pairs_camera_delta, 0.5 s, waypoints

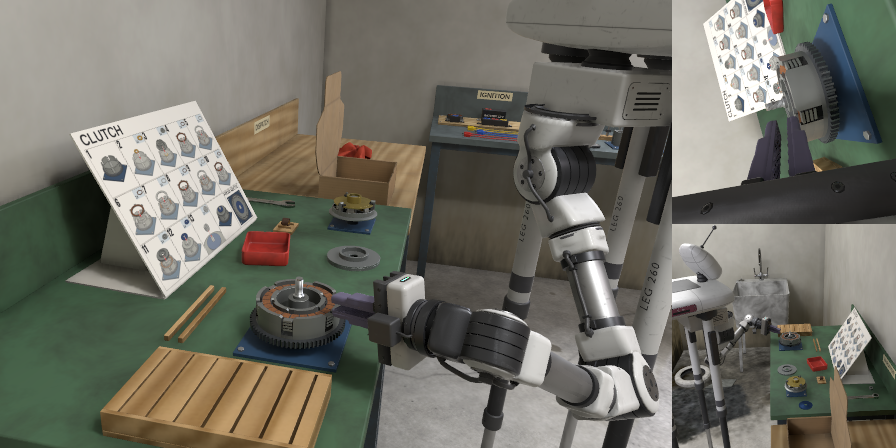R 9 113 767, -76 -10 64, 8 97 24, 9. Base. Camera 424, 6 -94 -35

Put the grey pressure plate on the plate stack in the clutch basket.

position x=+1 y=-11 z=-9 rotation rx=-15.7 ry=-3.8 rz=-12.2 grip=+22 | base forward=+0 left=+0 turn_left=+0.0
